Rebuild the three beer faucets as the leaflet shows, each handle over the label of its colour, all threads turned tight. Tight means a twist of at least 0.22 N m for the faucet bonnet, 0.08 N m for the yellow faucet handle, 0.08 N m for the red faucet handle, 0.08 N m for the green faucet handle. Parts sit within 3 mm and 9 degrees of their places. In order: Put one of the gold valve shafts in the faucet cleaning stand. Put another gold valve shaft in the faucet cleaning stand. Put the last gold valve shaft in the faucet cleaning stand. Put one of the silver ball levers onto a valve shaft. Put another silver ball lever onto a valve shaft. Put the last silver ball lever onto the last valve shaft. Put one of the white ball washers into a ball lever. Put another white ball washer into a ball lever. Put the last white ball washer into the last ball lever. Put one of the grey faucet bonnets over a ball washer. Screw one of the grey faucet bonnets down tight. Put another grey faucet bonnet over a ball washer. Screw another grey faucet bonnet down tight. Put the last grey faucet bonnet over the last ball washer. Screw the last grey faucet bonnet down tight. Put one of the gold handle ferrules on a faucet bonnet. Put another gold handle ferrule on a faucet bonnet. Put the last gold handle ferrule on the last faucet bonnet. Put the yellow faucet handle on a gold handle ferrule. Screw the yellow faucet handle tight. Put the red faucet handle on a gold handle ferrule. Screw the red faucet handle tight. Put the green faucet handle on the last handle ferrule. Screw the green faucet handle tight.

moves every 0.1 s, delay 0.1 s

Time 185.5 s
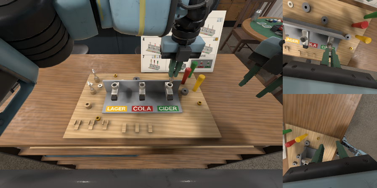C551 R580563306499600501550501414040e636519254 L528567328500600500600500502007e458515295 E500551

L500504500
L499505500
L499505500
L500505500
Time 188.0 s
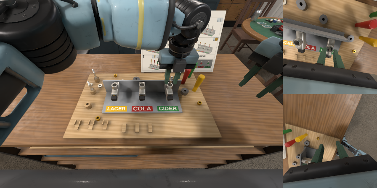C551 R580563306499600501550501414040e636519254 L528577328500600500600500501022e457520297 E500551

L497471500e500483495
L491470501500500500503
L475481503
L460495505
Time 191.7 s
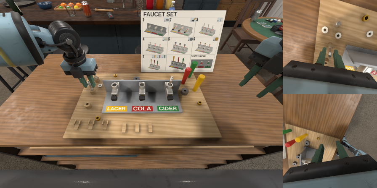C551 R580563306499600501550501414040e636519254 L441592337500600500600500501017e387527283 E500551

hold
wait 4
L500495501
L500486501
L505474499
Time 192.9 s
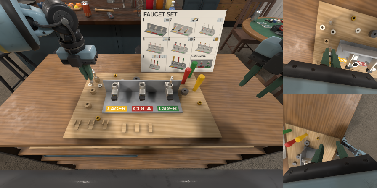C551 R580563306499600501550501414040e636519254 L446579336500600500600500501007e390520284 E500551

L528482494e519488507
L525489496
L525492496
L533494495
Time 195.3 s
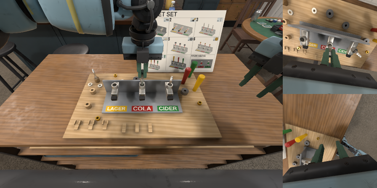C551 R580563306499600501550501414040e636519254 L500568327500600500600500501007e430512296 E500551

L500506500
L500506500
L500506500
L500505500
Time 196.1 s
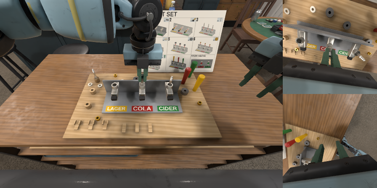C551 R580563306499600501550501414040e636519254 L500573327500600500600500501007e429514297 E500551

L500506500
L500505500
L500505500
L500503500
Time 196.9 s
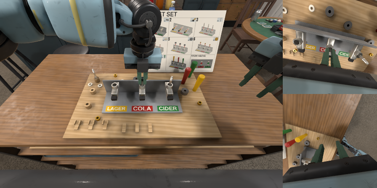C551 R580563306499600501550501414040e636519254 L500576327500600500600500501008e429516298 E500551

hold
hold
L500496500
L500486500
L499476501
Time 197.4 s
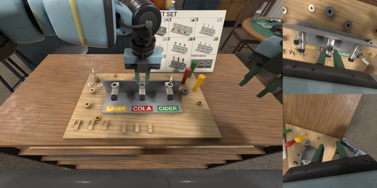C551 R580563306499600501550501414040e636519254 L500576327500600500600500501022e429516297 E500551

L496469502
L492471503500500500503e496485494
L487483506e491490495
L481497510
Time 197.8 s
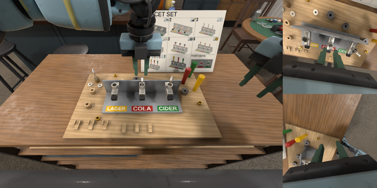C551 R580563306499600501550501414040e636519254 L499564328500600500600500501025e428510295 E500551

L473505515
L463508519
L454510523
L448513526
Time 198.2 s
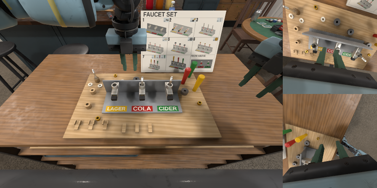C551 R580563306499600501550501414040e636519254 L489565333500600500600500501025e420512295 E500551

L446514527e471509494
L446513528
L447512528
L448513526
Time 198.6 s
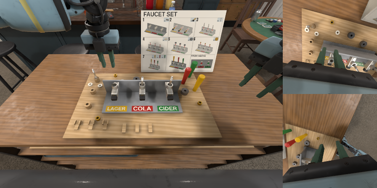C551 R580563306499600501550501414040e636519254 L463570346501600500600499501025e407517292 E500551

L453514523
L463514518
L480514511
L492512505
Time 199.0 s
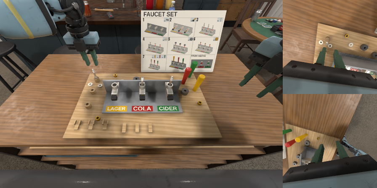C551 R580563306499600501550501414040e636519254 L445576355501600500600499501025e401523291 E500551

L499506501
L500502500
hold
L500500500
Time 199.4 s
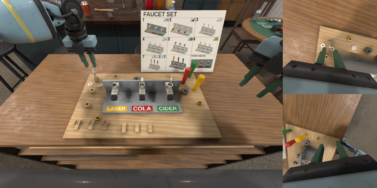C551 R580563306499600501550501414040e636519254 L441580357501600500600499501025e400524291 E500551

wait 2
L501507500
L501515500
L500521499
L500522499e498507500
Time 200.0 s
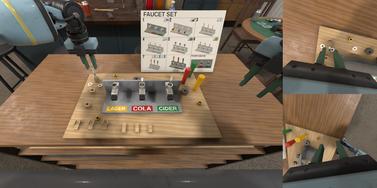C551 R580563306499600501550501414040e636519254 L441583357501600500600499501025e400526292 E500551

L500519500e500506501
L500513500e500506501
L500507500e500501500
hold
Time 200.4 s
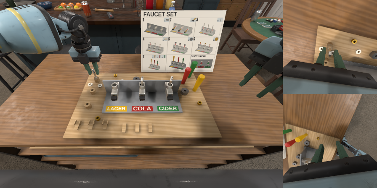C551 R580563306499600501550501414040e636519254 L441591357500600500600500501025e400529292 E500551

hold
hold
hold
L500500500500500500475
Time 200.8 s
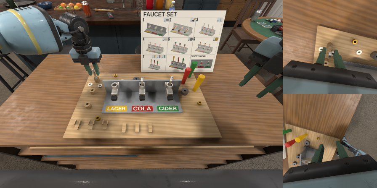C551 R580563306499600501550501414040e636519254 L441592357501600500600499501025e400529292 E500551

hold
hold
hold
hold
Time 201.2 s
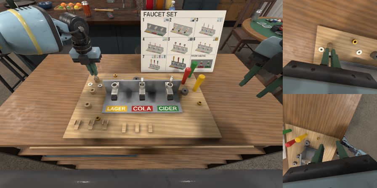C551 R580563306499600501550501414040e636519254 L441592357501600500600499501007e400529292 E500551

hold
L500498500
L500489500
L502478499
L511469490
L521464480
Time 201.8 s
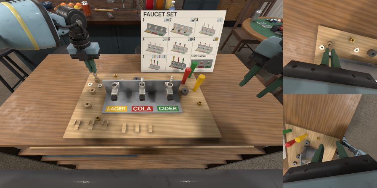C551 R580563306499600501550501414040e636519254 L441587357501600501600499501007e400526291 E500551

L530464471
L537467464
L541472461
L542477460e509482498
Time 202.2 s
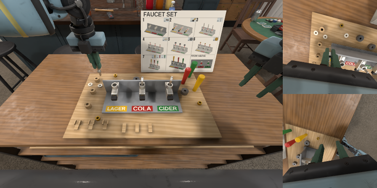C551 R580563306499600501550501414040e636519254 L456570343500600501600500501007e400518289 E500551

L538485464e510485499
L532492470e511487500
L521502481e508496502
L509509492e502503502
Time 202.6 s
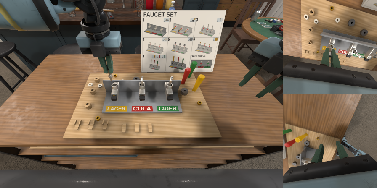C551 R580563306499600501550501414040e636520254 L471565328500600501600500501007e404511289 E500551

L502508498
hold
L501500500
hold
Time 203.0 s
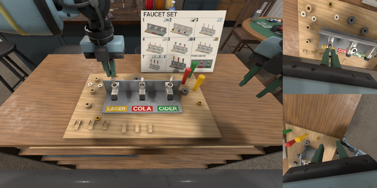C551 R580563306499600501550501414040e636519254 L473567327500600500600500501007e405512290 E500551

hold
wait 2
L500501499
L500504499
L499506500
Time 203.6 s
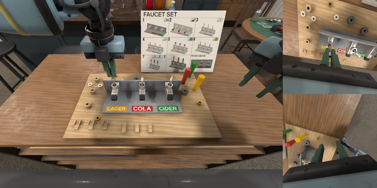C551 R580563306499600501550501414040e636519254 L473567327500600500600500501007e405512290 E500551

L499506500
L500505500
L500505500
L500505500
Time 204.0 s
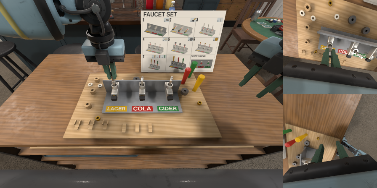C551 R580563306499600501550501414040e636519254 L473570327500600500600500501007e405513290 E500551

L500505500
L500506500
L500506500
L500506500
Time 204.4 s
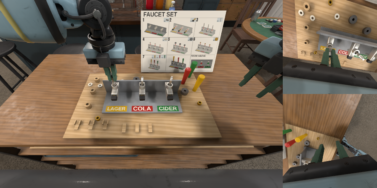C551 R580563306499600501550501414040e636519254 L473572327500600501600500501007e405514290 E500551

L500505500
L500505500
L500505500
L500506500
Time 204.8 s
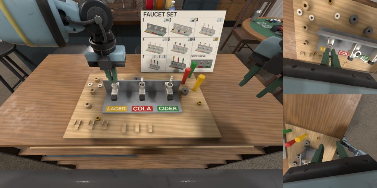C551 R580563306499600501550501414040e636519254 L473574327500600500600500501007e405516291 E500551

L500506500
L500504500
hold
hold
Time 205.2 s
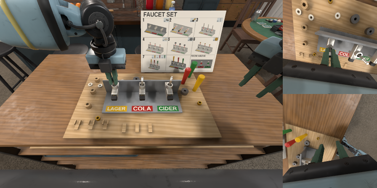C551 R580563306499600501550501414040e636519254 L473577327500600501600500501007e404517291 E500551

L500500500
hold
hold
hold
L500500500500500500515
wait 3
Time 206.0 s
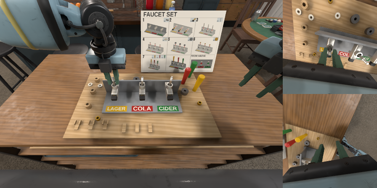C551 R580563306499600501550501414040e636519254 L473577327500600500600500501022e404517291 E500551

L500498500
L500490500
L500483502
L500482507
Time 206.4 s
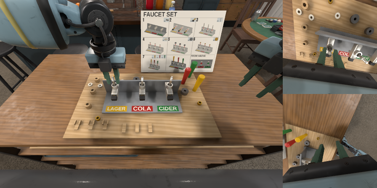C551 R580563306499600501550501414040e636519254 L473575327500600500600500501022e404516291 E500551

L501489515500500500518
L502509527
L502527538
L502536544
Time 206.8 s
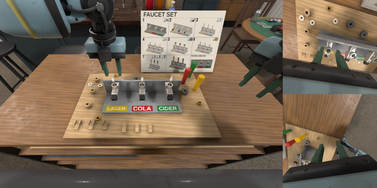C551 R580563306499600501550501414040e636519254 L473572334500600500600500501040e408516293 E500551

L502537544e526522513
L502536538
L502531530
L500524517
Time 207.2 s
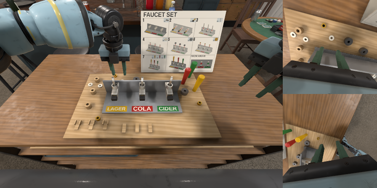C551 R580564306499600501550501414040e636519254 L474587352501600500600499501040e419526298 E500551

L500515507
L500507502
hold
hold
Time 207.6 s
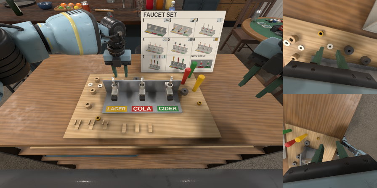C551 R580564306499600501550501414040e636519254 L474595357500600500600500501040e423531300 E500551

hold
hold
L500510500
L501520500
L501523500
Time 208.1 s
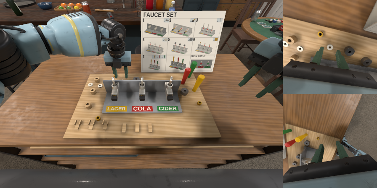C551 R580564306499600501550501414040e636519254 L474598357501600500600499501040e422532300 E500551

L500519501
L500511501
L500504500
hold
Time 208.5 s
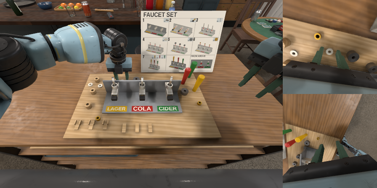C551 R580564306499600501550501414040e636520254 L474604357501600500600499501040e423537301 E500551

hold
hold
L500500500500500500460
hold
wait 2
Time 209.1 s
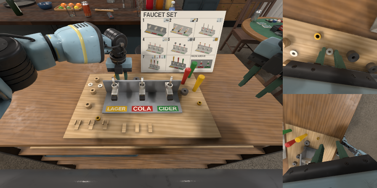C551 R580564306499600501550501414040e636520254 L474604357500600500600499501022e423537301 E500551

hold
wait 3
L500495500
L500486500
L505476497501500500500
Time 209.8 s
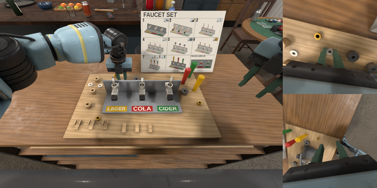C551 R580564306499600501550501414040e636520254 L474604357500600500600500501022e423536301 E500551

L514468491
L525465486502500500500
L535467480503500500500e512476498
L542468477504500500500
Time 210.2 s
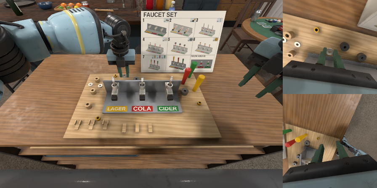C551 R580564306499600501550501414040e636519254 L480591354501600502600499501022e424529300 E500551

L544468476504500500500
L543469477504500500500
L542469477504500500500
L543469476504500499500
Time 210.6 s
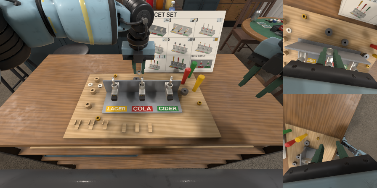C551 R580564306499600501550501414040e636519254 L499577344500600509600500501022e433519299 E500551

L543469476504500499500
L541470478503500500500e531480489
L537473480503500500500
L530483484503500500500
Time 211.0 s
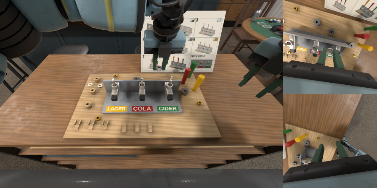C551 R580564306500600501550501414040e636519254 L518563333501599514600499501022e446510295 E500551

L520497489
L511508494501500500500
L504514498
L501512500
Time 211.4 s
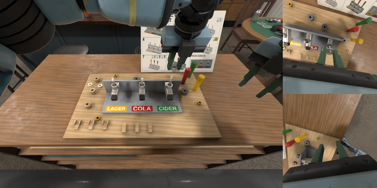C551 R580563306499600501550501414040e636519254 L527560328500598518600500501022e454508293 E500551

hold
hold
hold
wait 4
L500502500
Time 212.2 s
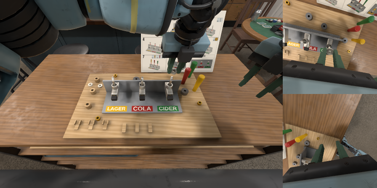C551 R580563306499600501550501414040e636519254 L528563328500598518600499501022e454510294 E500551

L500504500
L499505500
L499505500
L500506500
